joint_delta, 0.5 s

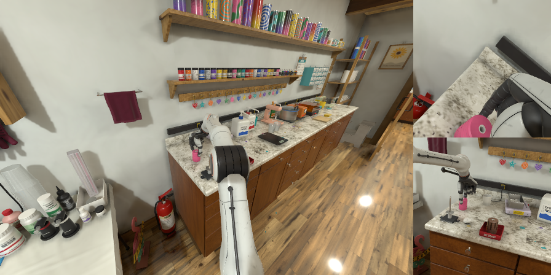R joints 21 35 64 8 61 -59, 789 -187 72, -1 0 -100, 98 20 -1, 30, tips 21 30 176, 22 100 178, 9 62 95, -14 58 85, -30 57 77. Torso joints 402. Base. Camera 25 114 599, 80 -40 -45, -45 -89 0

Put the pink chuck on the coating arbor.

R529440496487622394486t501515497i502484497m500502494r499503494l499502495 B500500500
